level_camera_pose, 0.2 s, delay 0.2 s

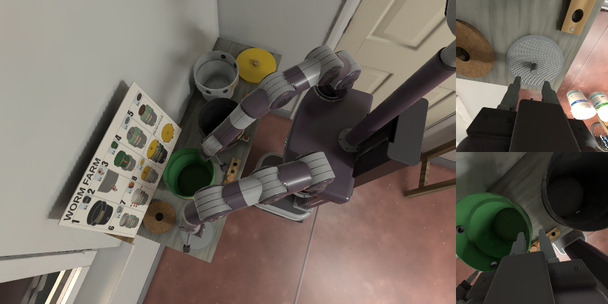R -98 1074 345, -17 97 19, 73 0 68, 30. L -168 1212 26, -6 99 -13, 94 1 -34, 45. Base. Camera 1310, -2 95 30, 100 2 0
R476768336483597519573500568030 L458803256494599487594501466045 B500500500

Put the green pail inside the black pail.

R473777337483597519573500569030
